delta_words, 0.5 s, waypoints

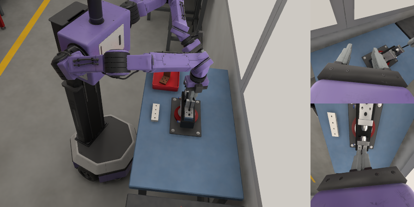R 230 911 816, 0 100 0, 98 0 18, 4. L 302 895 1027, 62 58 -54, -66 0 -75, 60. Base. Camera 1980, 5 76 64, 100 -7 0

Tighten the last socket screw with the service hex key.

R left 2 near 4 ccw 75 close 4 L near 1
